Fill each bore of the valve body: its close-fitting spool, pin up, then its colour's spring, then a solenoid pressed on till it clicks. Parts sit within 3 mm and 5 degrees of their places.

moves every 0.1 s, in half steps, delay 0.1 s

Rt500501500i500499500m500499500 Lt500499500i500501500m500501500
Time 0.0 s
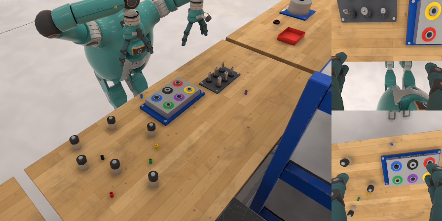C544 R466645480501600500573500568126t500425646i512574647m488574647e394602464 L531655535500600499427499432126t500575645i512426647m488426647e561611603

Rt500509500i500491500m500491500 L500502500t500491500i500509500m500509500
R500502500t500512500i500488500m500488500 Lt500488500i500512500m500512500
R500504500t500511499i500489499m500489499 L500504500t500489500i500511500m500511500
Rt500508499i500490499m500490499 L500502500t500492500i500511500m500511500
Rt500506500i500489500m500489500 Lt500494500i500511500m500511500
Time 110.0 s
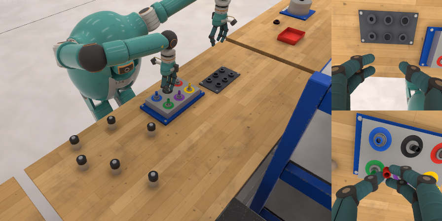C544 R500680472500600500547500588003t500488645i512512647m488505645e438615429 L559659533500600500431500427040t500529645i512472647m488473646e542620603

R543494596t500501499i500496498m500502501
R542502592m500502501
R538510588e553502571
R527520565t500505498i500495498m500499499e538508552
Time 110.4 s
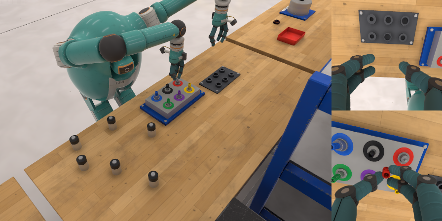C544 R510680493500600500547500588005t500487645i512511646m488507646e452614443 L559659533500600500431500427040t500529645i512472647m488473646e542620603

R516524537t500508497i500493497m500497498e524514529
R507518513m500496498e511512509
R503504503i500492497e504502504
R500502500i500491497
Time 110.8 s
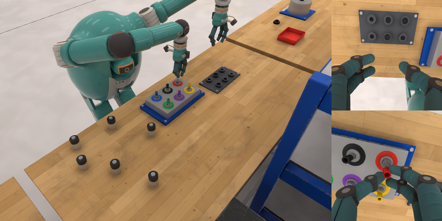C544 R513683500500600500547500588002t500489645i512512646m488505644e458616451 L559659533500600500431500427040t500529645i512472647m488473646e542620604

hold
R500500500503500500500t500505498
R499510499507500499500i500492497m500501501
R497520497511500498500t500504499
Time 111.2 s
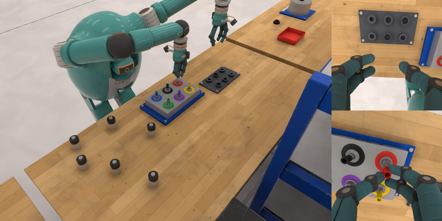C544 R513684500500600501547499588002t500489645i512512647m488504644e458617451 L559659533500600500431500427040t500529645i512472647m488473646e542621603

R497520497509500497500i500493498
R499514499t500503499
R500510500t500502499i500494498m500502501
R500510500t500501499i500495498
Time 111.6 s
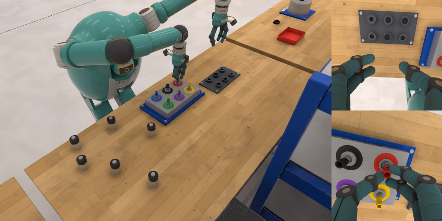C544 R513688500502600506547494588003t500488645i512512647m488505645e457620447 L559659533500600500431500427040t500529645i512472647m488473646e542621603

R500510500m500503501
R500508500t500501500i500497499
Rt500503499
Rt500505498i500495498m500499499
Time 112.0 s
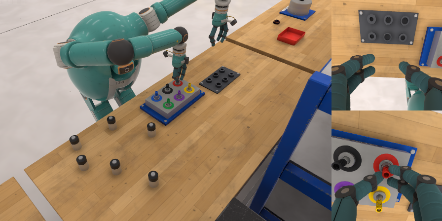C544 R513689500502600506547494588005t500487646i512511647m488507646e457621447 L559659533500600500431500427040t500529645i512472647m488473646e542621603

hold
Rt500504499
Rt500503499i500495498
Rt500501499i500498499
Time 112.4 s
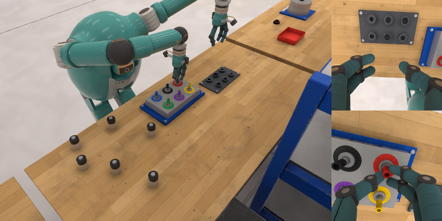C544 R513689500502600506547494588004t500488645i512512647m488506645e457621447 L559659533500600500431500427040t500529645i512472647m488473646e542621603

R500502500t500499500i500501500m500501500
Rt500498500i500502500m500503500
Rt500496500i500503500m500505501
Rt500495500i500504500m500505501
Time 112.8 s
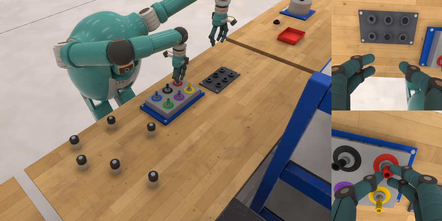C544 R513690500502600506547494588007t500486645i512513647m488508645e457621447 L559659533500600500431500427040t500529645i512472647m488473646e542621603

Rt500488500i500511500m500514501
Rt500481500i500518500m500522501
R500498500i500516500m500520501
R500484500
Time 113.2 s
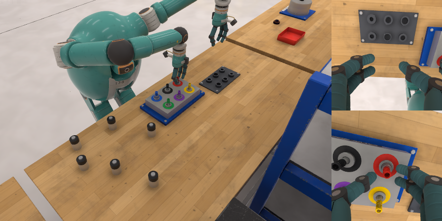C544 R513690500502600506547494588038t500471645i512527647m488525647e457621447 L559659533500600500431500427040t500529645i512472647m488473646e542621603

R497468494
R486460467e475474479
R473460438499500501500e459472459
R465472418m500501500e451484444
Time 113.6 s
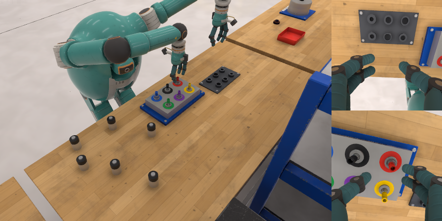C544 R511683495502600506547494588051t500465645i512533647m488533647e455618445 L559659533500600500431500427040t500529645i512472647m488473646e542621603

R459484409499500501500e443490438
R457498404
R458500405497500500500
R458498405496500501500
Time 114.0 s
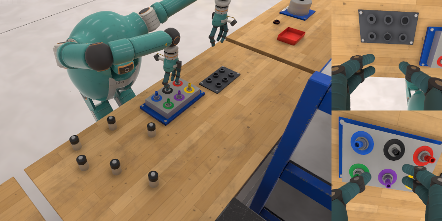C544 R502680476501600505547495588052t500465645i512534647m488534647e442616432 L559659533500600500431500427040t500529645i512472646m488473646e542621603

R457500404e434502452
R458500405e434502458
R458500405497500500500e431504461
R458502405496500501500e435510465
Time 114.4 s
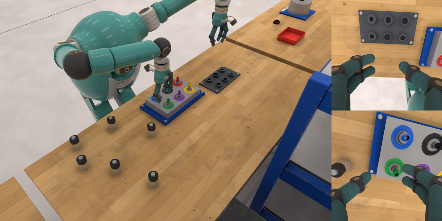C544 R492680455501600503547497588052t500465645i512534647m488534647e427616421 L559659533500600500431500427040t500529645i512472646m488473646e542620604

R458502405e437510471
R461512408e440514474
R465516415497500500500e446510480
R474524440
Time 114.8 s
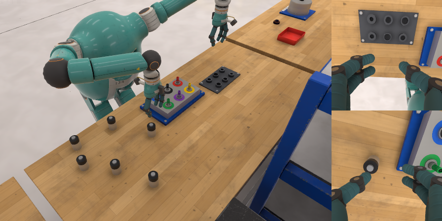C544 R483681435501600502547498588052t500465645i512534647m488534647e413619414 L559659533500600500431500427040t500529645i512472647m488473646e542621603

R484528465
R493518487499500501500
hold
hold
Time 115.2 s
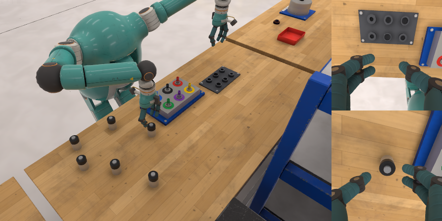C544 R480686428500600501547500588052t500465645i512534647m488534647e407621412 L559659533500600500431500427040t500529645i512472647m488473646e542620604

hold
R504520499t500504501i500495500m500496500
R506540497m500495500
R504548499t500505500m500495500
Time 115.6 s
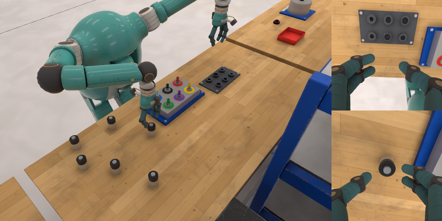C544 R480689428500600500547500588048t500467646i512531647m488532647e408622411 L559659533500600500431500427040t500529645i512472647m488473646e542620604

R501542499i500497499
R500530500t500507498i500494498m500495499
R499520501t500501500i500499500m500499500
hold
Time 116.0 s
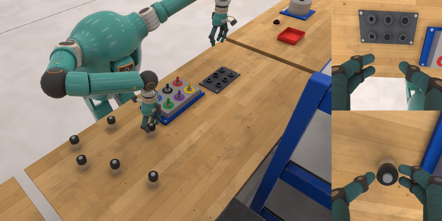C544 R481697428500600500547500588037t500473645i512526646m488527646e409626410 L559659533500600500431500427040t500529645i512472647m488473646e542620603

hold
Ri500501500
hold
Rt500504500i500495500m500496500
Rt500505500m500495500
Rt500505500i500495500m500495500
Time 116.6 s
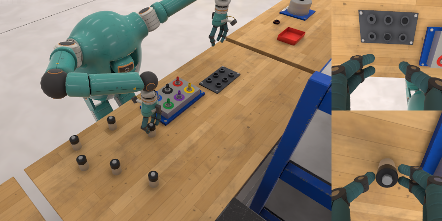C544 R481697428500600500547500588036t500473646i512526647m488526647e409627410 L559659533500600500431500427040t500529645i512472647m488473646e542620603

Rt500505500i500495500m500495500
Rt500500499i500495500m500495500
Rt500507497i500494498m500494498
Rt500523491i500483494m500484494
Rt500537481i500474488m500474488
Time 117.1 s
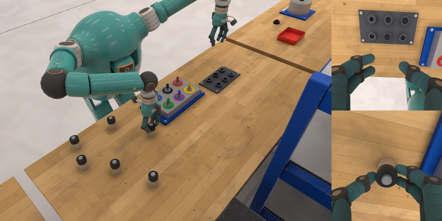C544 R481697428500600500547500588029t500475645i512521647m488521647e409627410 L559659533500600500431500427040t500529645i512472647m488473646e542620604

R500496500t500539478i500471486m500471486
R500482500t500538478i500470486m500470486
R504460502
R510434510t500537479e505468512
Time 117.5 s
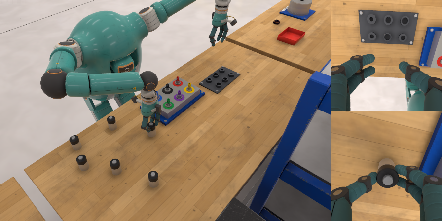C544 R481696428500600500547500588025t500478644i512521646m488521646e409626410 L559659533500600500431500427040t500529645i512472647m488473646e542620603

R518414522e514458517
R531414542e530458524
R546428561e554462532
R557450576
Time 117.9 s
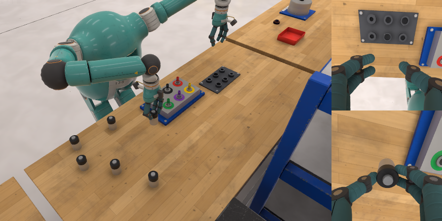C544 R484680433500600500547500588025t500478644i512521646m488521646e413619414 L559659533500600500431500427040t500529645i512472647m488473646e542621603

R561468583
R562482587
R565486587e579484555
R565488587
